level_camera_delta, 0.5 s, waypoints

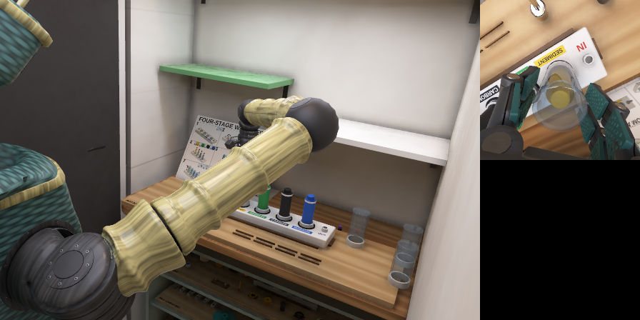R 62 499 1263, 0 100 0, -24 0 97, 63. Base. Camera 1479, 3 33 94, 100 -9 0

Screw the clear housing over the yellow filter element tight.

R500500500500478500500 B500500500
